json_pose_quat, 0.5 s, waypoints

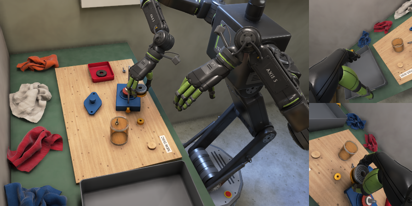R 463 7 171, 2 1 -100, 95 31 2, 47, tips 15 15 124, 24 77 125, 6 77 125, -10 41 57, -21 41 52. L 400 303 371, 0 0 -100, -100 0 0, 96, tips 15 12 123, 21 -106 124, 4 -106 125, -13 -107 122, -28 -104 102. Base. Camera 778 849 926, -31 -67 -67, -94 34 9
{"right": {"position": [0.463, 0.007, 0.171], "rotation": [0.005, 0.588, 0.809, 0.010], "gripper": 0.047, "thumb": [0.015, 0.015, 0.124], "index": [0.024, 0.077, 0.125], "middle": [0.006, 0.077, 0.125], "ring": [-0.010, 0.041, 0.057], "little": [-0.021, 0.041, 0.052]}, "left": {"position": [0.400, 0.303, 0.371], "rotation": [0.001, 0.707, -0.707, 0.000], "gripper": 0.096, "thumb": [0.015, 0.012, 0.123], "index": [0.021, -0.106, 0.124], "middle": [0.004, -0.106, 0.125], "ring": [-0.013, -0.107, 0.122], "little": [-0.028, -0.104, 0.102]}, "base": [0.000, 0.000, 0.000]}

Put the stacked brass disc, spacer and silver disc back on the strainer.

{"right": {"position": [0.470, -0.072, 0.208], "rotation": [0.004, 0.587, 0.809, 0.009], "gripper": 0.032, "thumb": [0.017, 0.033, 0.122], "index": [0.023, 0.068, 0.124], "middle": [0.006, 0.068, 0.123], "ring": [-0.011, 0.042, 0.056], "little": [-0.022, 0.042, 0.050]}, "left": {"rotation": [0.000, 0.707, -0.707, -0.001]}}
